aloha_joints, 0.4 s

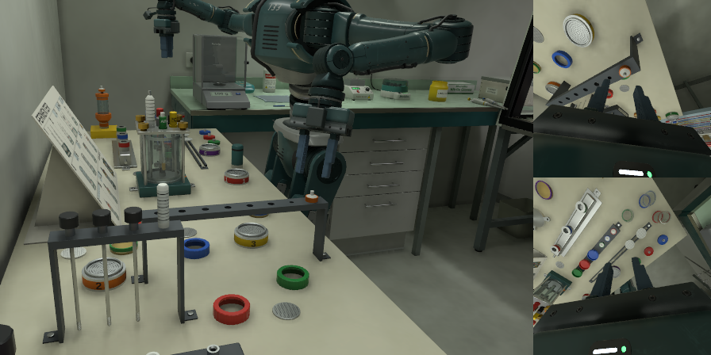R joints 87 85 -70 112 -83 106 60, 359 -417 329, 0 0 -100, -53 -85 0, 34. L joints 92 129 -103 125 -110 69 44, 205 566 191, 20 21 -96, -71 71 1, 42. Torso joints 493. Base. Camera 569 1323 449, -32 -89 -32, -95 32 5
[1.605, 2.257, -1.798, 2.174, -1.919, 1.202, 0.768, 0.39, 1.518, 1.482, -1.220, 1.957, -1.455, 1.850, 1.053, 0.31, 0.493, 0.000, 0.000, 0.000]

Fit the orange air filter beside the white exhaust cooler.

[1.604, 2.257, -1.820, 2.169, -1.935, 1.178, 0.775, 0.39, 1.519, 1.482, -1.220, 1.957, -1.455, 1.851, 1.053, 0.31, 0.493, 0.000, 0.000, 0.000]
